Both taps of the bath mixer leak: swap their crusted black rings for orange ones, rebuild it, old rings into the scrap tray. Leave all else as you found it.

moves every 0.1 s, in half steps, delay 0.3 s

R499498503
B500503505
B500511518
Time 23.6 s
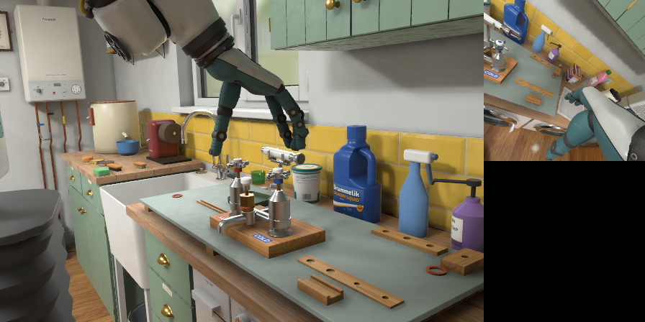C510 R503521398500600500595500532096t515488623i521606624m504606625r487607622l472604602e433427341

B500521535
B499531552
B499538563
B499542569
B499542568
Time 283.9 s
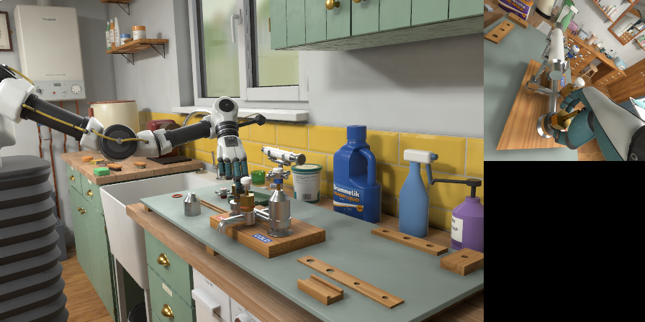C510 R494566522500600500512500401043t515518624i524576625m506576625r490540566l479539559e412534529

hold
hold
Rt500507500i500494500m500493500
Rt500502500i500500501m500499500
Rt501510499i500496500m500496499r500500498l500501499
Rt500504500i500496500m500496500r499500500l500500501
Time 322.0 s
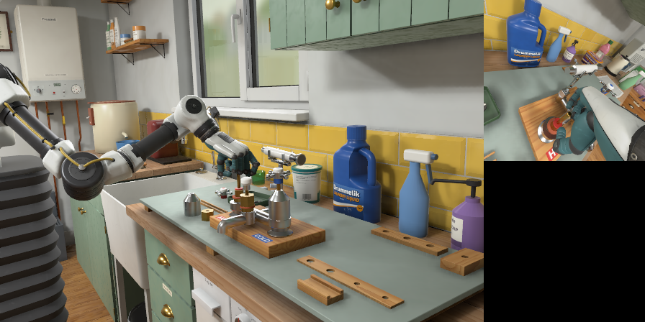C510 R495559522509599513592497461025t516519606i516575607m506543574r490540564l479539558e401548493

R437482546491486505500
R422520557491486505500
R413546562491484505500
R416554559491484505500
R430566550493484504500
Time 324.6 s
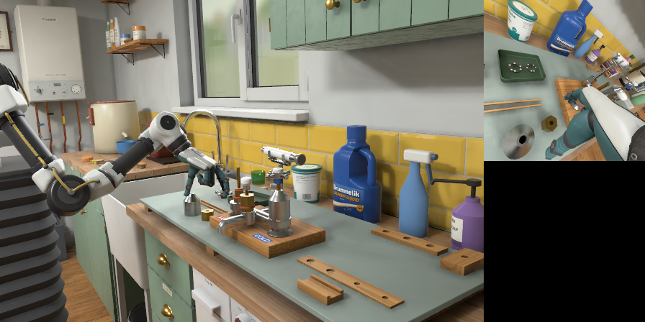C510 R470574539500600500599500486096t516488623i523605624m506605626r490540566l479539559e385563505

R499536498500488500500t500511500i500490499m500488500
R497552499500490500500t500510499i500489499m500488500
R496556501t500511500i500488500m500488500
R497550503t500503500i500499500m500499500
R499534503t500506500i500498501m500498500r500500499l500501499
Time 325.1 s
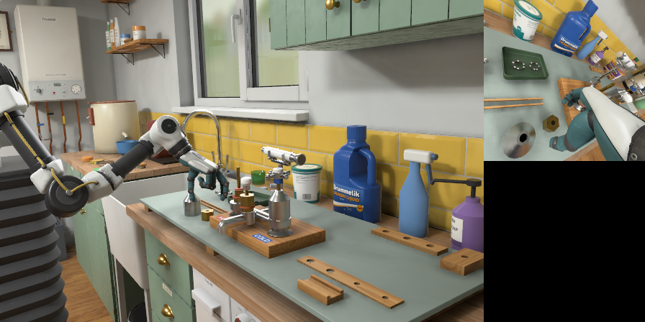C510 R471578539500600500600500491071t515505625i524590625m506591625r490540566l479539559e384563503

R498518501t500503500i500497500m500495500r500500501l500501500
Rt500502500i500496500m500497500r499500500
Rt500501500i500497500m500496500r500500501l500500501
Rt500503500i500498500m500499500
Rt500499500i500499500m501500500
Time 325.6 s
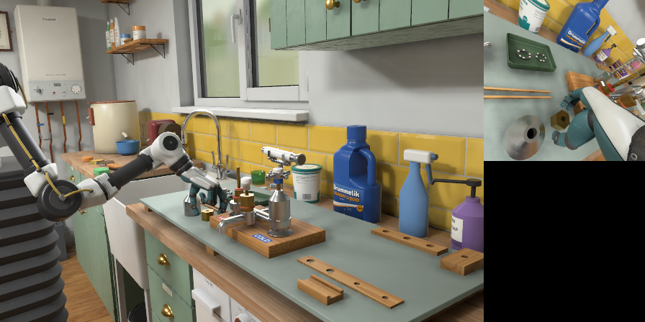C510 R470589540500600500600500493050t515515624i524580626m506581625r490540565l479539559e380566502

Rt499500500m500499500
Rt500499500
R499496503
hold
R499496503
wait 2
Rt500505500i500495500m500495500
hold
Rt500505500i500495500m500495500
Rt500504500i500495500m500495500
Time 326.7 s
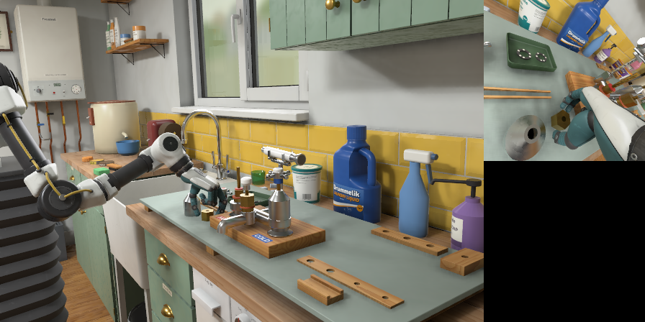C510 R471589540500600500600500493046t515516624i524577625m506577625r490540566l478539560e380566502

Rt500504500i500495500m500495500
Rt500504500i500495500m500495500
Rt500501500i500499500m500499500
Rt500509498i499496499m500497499r500500499l501500499
Rt501517496i499493498m500494497r500500497l501500497
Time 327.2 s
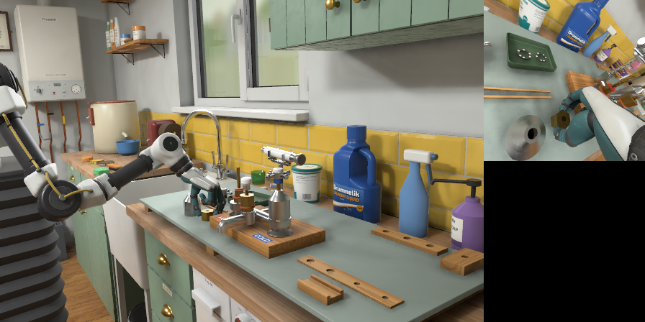C510 R471589540500600500600500493032t515522625i524569626m506570625r490540566l478539560e380566502

Rt502521494i499490497m500491496
R498492501r500500497l501500497
R498482501t502520495i499489498m500490497r500500497l500500498
R498464501l500500498
R498448501502504499500r500500497l500500498
R498428501506508498500
R498410501510514497500i498490497r500500497l500501498
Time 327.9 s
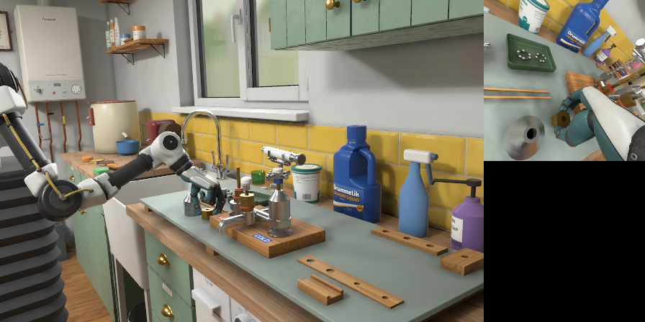C510 R471587540500600500600500493029t515524624i524568626m507568625r490540562l479539555e381565502

R499392498511516496500
R504386492512516498500
R518390484512516498500t502521494r499501498l500501498
R538404469512518498500
R559422455511518496500
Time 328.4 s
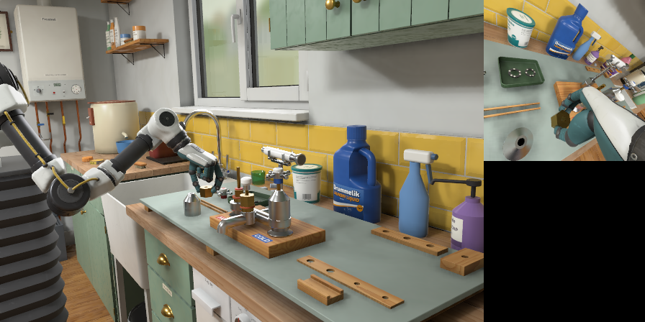C510 R471568539502600506599499484029t515524624i523567626m507568625r491540558l479540553e387562502

R574434444513518496500r500502499l500501500
R578444441513518496500
R579448439514518498500
R564472450510516497500
R538510469508510498500
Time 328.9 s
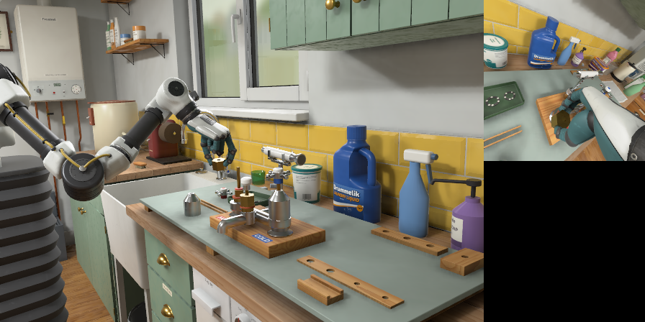C510 R483549530506599516595499470029t515524624i523568626m507568625r490542556l478542551e400549494

R511538490503506497500
R499538498
R496524501
hold
R496500501500500500500
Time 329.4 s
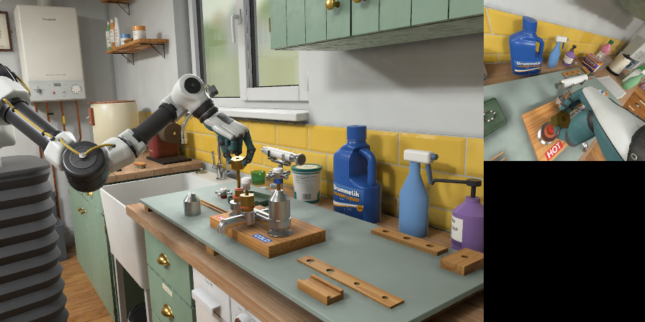C510 R495549522509597522592500461029t515524624i523568626m507568625r490542556l478542551e405542488

hold
hold
R498504501
R496510501
R497510505
R501502510
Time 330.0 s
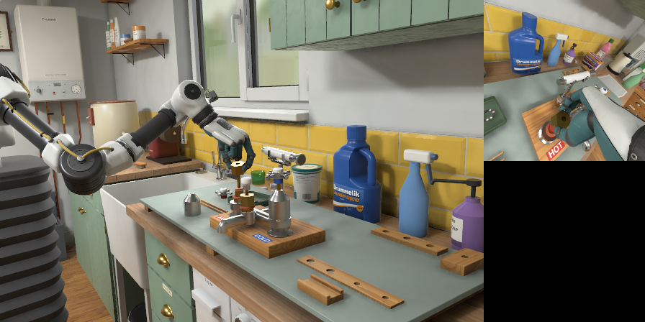C510 R495552522509597522592500461029t515524624i523568626m507568625r490542556l478542551e404543487

R505500515498500501500
R506500517492500502500
R502496514485500505500
R499496511480500509500
R497498505478500509500
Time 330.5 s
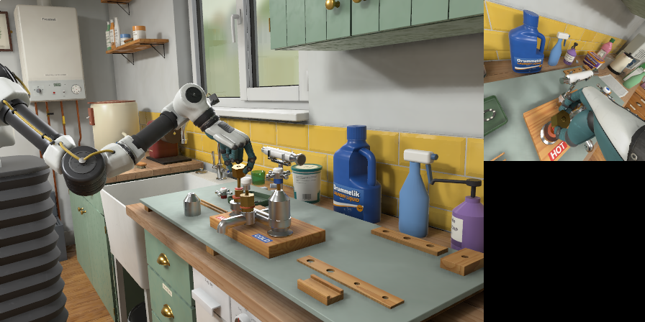C510 R495554523509597521592500461029t515524624i523568626m507568625r490542556l478542551e403545490

R496500499476500510500
R494502496480500509500t505520494m499490496
R494504494485500507500
R494500494492500502500
R494498496t501520495
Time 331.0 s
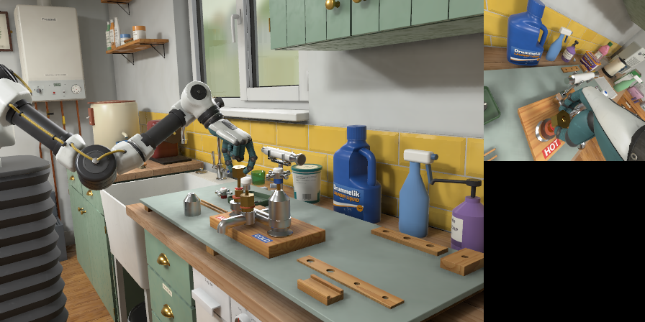C510 R495554524502600505592500461029t515524624i523568626m507568625r490542556l478542551e406545503

hold
hold
hold
R498508501
R497520499500498500500
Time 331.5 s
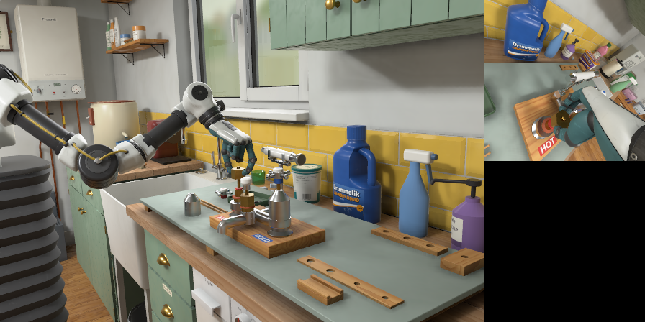C510 R495555523500600500592500461029t517524624i523568626m506567625r490542556l478542551e406545505

R496530499500492500500
R496532499500484500500
R496528499500476500500
R497524499500472500500t500520494i500489497m500491497
R498516501500474500500
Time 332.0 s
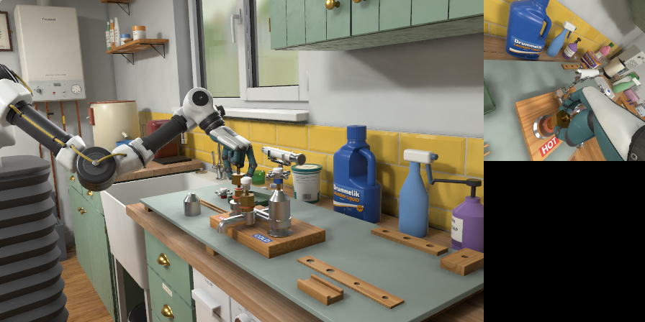C510 R495560523500600500593500464029t516524624i523568626m506567625r490542556l478542551e405547504

R496512501502478499500
R496506501501484497500
R496502501499490498500
hold
hold
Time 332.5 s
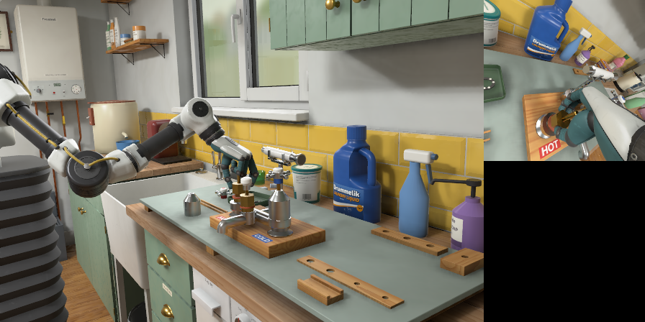C510 R495565522500600500599500483029t515524624i525567625m506568625r490542556l478542551e402548497

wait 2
R498496501502504499500
R498498501502532499500
R498500501500564500500
R498502501498584501500
R497504503499590503500
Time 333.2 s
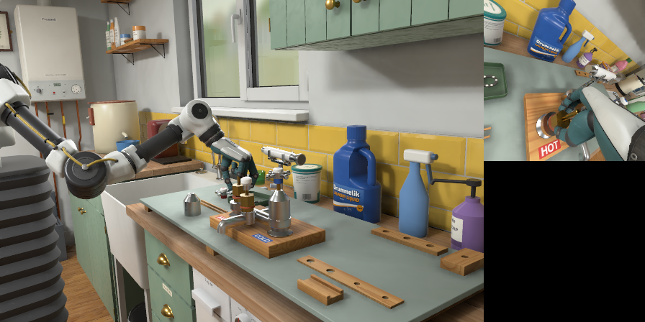C510 R495566522500600500599500486029t515524624i525567625m506568625r490542556l478542551e402548495

R496504501501590502500t504521495i498491498
R496502501500590500500
R496502501498590501500
R497502503498590501500
R497502503501588502500
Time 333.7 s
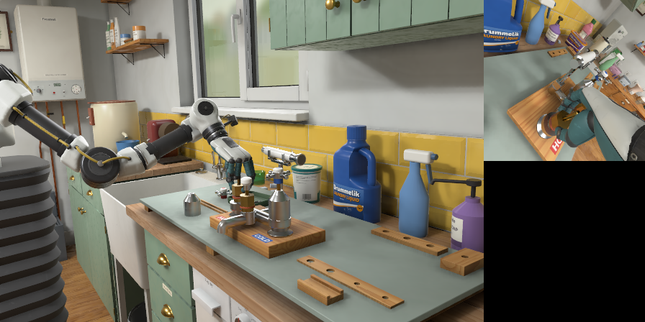C510 R495566522500600501572500431028t513524624i524567625m507568625r490542556l478542551e405547515

R497502503500564500500
R497502503500532500500t506520495i499490497
hold
hold
R496500501501498502500t505517496i499491498
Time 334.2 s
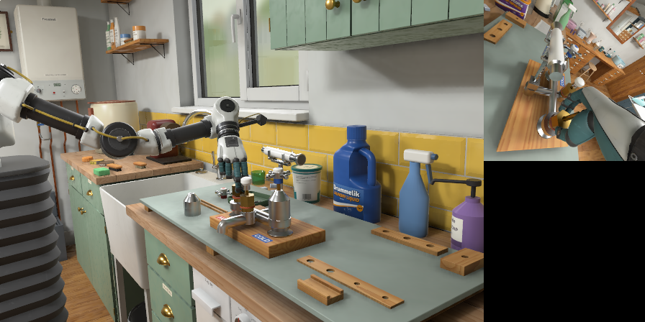C510 R495566522500600500512500401028t513525624i524567626m506569625r490542556l478542551e413531531

R497500503501496502500t502507499i499496499m500496499
R497500503501494502500t499499500i500501500m500501500
R497498503500490500500t499497500i500503500m500503500
R496498501500466500500t499495500i500504500m500505500
R496498499500438500500t500494500i500506500m500506500r500500503l501498502
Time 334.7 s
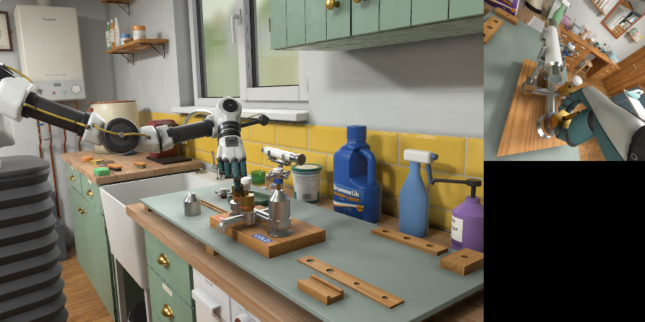C510 R495566522500600500509500400029t515524624i524568626m506569625r490542556l478542551e414530531

R495498497500418500500t501496500i499506500r500499504l500499503
R495496497502402499500i500503500m500502500r500497504l501498505
R496496499500388500500t501500500r500498505l500499504
R496496499500378500500i500499500m500499500r500500504
R498496501500374500500r500500504l500500502
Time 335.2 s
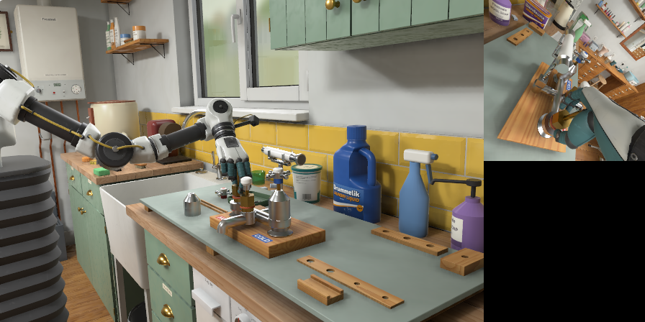C510 R495567523500600500542500409043t514518624i524575626m506576625r490542558l478541553e409541524

R498494501502374499500r500500502
R497494503502374499500r500500502l500500502
R496494501502382499500
R496494501502388499500l501500501
R498494501503394501500
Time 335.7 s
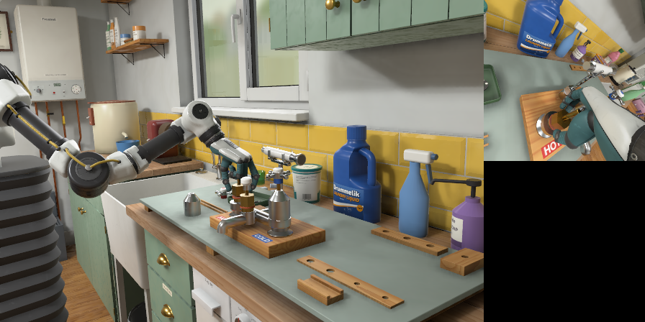C510 R495567522500600499599500484043t515518624i524576626m506575625r490540565l478540558e402549496

R500494500503400501500
R502494499503412501500
R500496500502442499500
hold
hold
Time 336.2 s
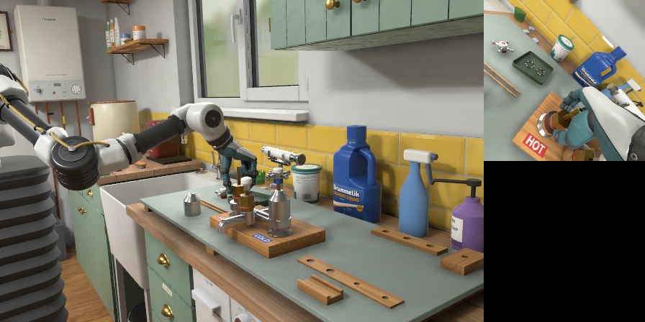C510 R494567522500600499573501569042t515518624i524576626m506575625r490540566l479540559e405537479

hold
hold
R498496501500500500500
R497496499
hold
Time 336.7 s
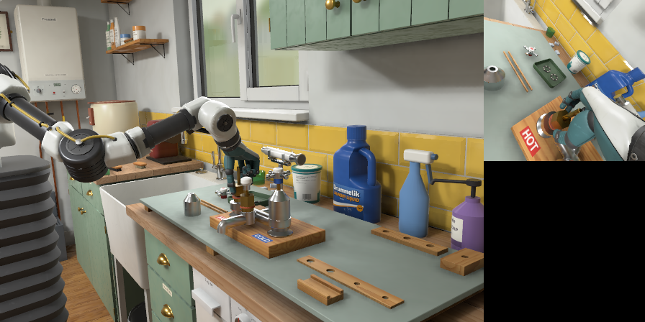C510 R494567522500600500553500585042t515518624i524576626m506575625r490540566l479540559e408534481

R496496499
hold
hold
Rt500501500i500498500m500498500
Rt500510500i500494500m500495500
Rm500495500
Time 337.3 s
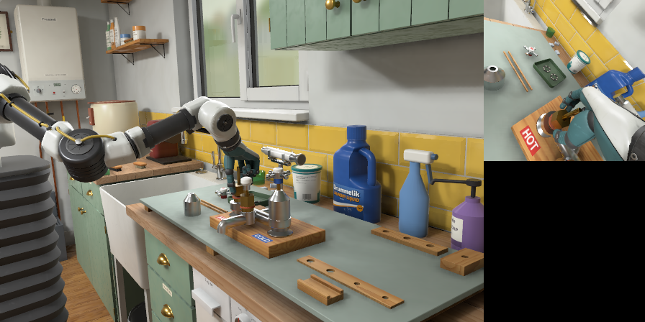C510 R494567522500600500553500585042t515518624i524576626m506575625r490540566l479540559e408534481

Rt500505500i500494500m500495500
Rt500498500i500497500m500495500
Rt500506499i500496499m500498499
Rt501516496i499493498m500495498r500500498l500500498
Rt501520495i499492498m500495498r500500497
Rl500500497
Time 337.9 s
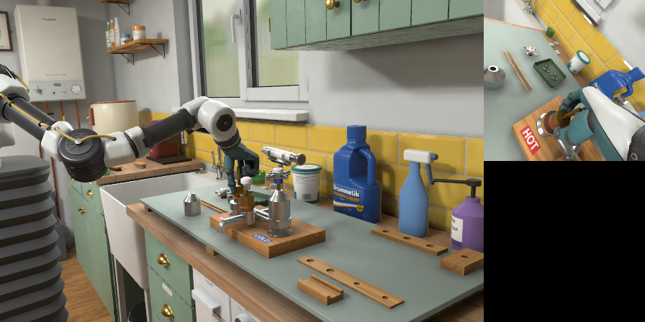C510 R494567522500600500553500585032t515523625i524570626m506569626r490540566l479540559e408534481

R498496501500522500500t501517496m500494498r500500497
R498496501500556500500r500500497l501501498
R498496501499586498500t502519495i498491498m499493498l501501498
R496496501499598498500t502521494i498490497m499492497r500500497l500501498
R498496501500604500500t501517496i498492498m499494498l500500498
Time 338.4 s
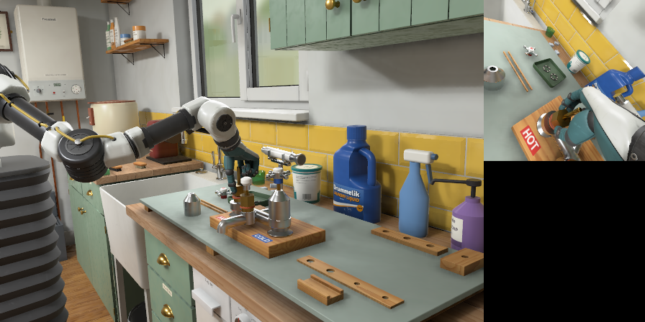C510 R494567522500600500556500583029t515525624i524569625m507568625r490540563l479540556e407534480

R500496500500612500500t502518495i499491498m500493497r500501497l500500498
R500496500500620500500t502521494i499490497m500492497l500501498
R500496500497626499500t502523493i498489497m500491497
R500496500498628501500r499501499l500501499
R498496501498626501500r499501499
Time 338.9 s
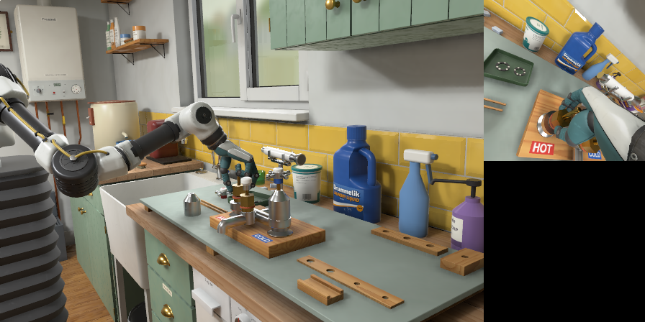C510 R494567522499600501598500520029t515525624i524569625m506568625r490541558l479541553e401544484

R497496499498628501500l500500499
R497494499498618501500
R497494499498602501500
R497494499498588501500t502520495i499491498m500493498r500501499
R497494497498566501500t503519495i499492498
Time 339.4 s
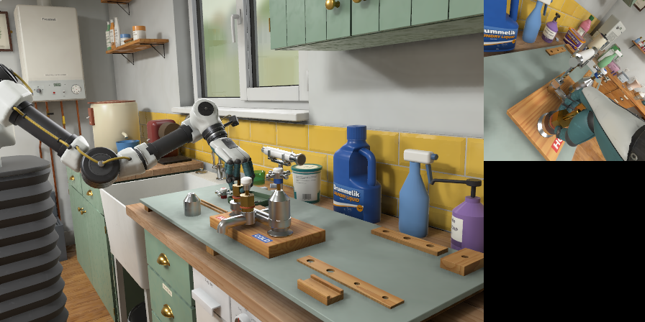C510 R494567522500600501567501426028t515525624i524568625m506568625r490542557l478542551e405546516

R495494497498536501500t503521494i499491498m500492497
R495494497500512500500t503519495i499492498m500493497
Rt503521494i498491498m500492497
Rt503523493i498489497m500491497
Rt503518495i499492498m500493498
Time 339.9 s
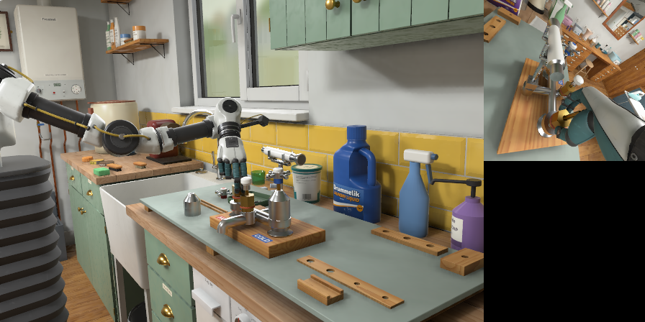C510 R494567523500600500509500400029t514525624i524568625m506568625r490543556l478542551e414530531

R496494499499498498500t501506499i500497500m500498500
R496496499499496498500t500499500i500501500m500501500
R497496499500494500500t500497500i500503500m500503500
R497496499500488500500t500495500i500505500m500505500
R496496501500464500500t500495500i500507500m500506500r500498504l500498504
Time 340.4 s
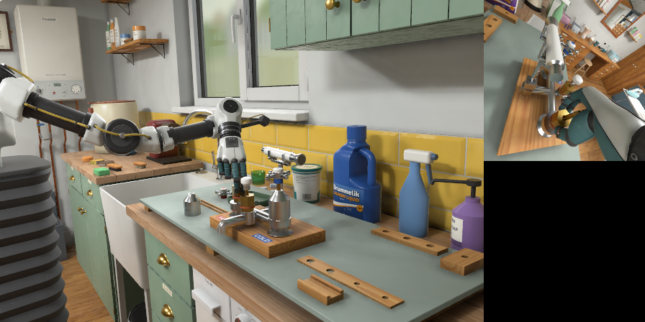C510 R494567522500600500508500400029t515524624i524569625m507568625r490543556l478542551e414530531

R496498501500438500500i499504500m500504500r500499504l500499503
R496498499500420500500t500499500r500498507l501498506
R497496499500402500500l501499503
R496496499500388500500r500500504l500500502
R496496501500376500500r500500502l500500502
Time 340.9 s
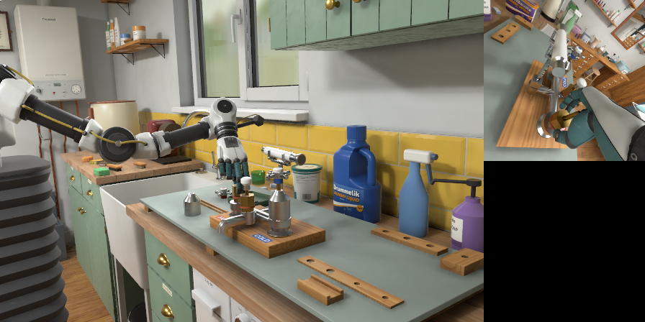C510 R494567522500600500529500404042t515518625i524576625m507575625r490541559l478540553e411537527

R496496501500374500500r500500502
R498496501502374499500r500500502
R496496501502374499500l501500502
R496494501503380501500r500500501
R496494501503388501500
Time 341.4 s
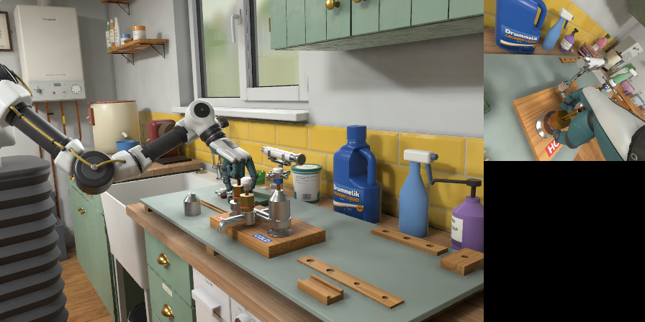C510 R494567522500600499593500464043t515518625i523576625m507575625r490540565l478539558e402549503

R498494501503394501500
R500496500502398499500
R500494500502410499500
R500496500502442499500
hold
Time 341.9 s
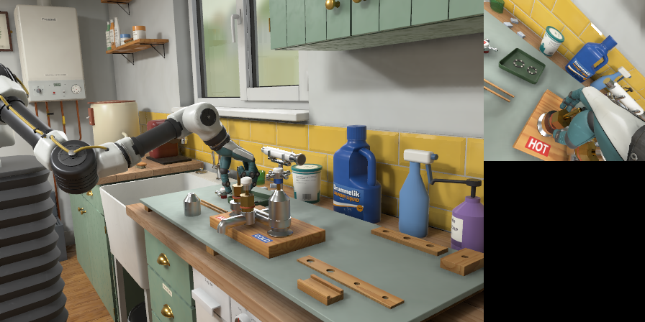C510 R494567522499600499583501556043t515518625i523576625m507575625r490540566l479539560e403539479

hold
hold
Rt500506500i500493500m500495500
Ri500490500
Rt500506500i500495500m500495500
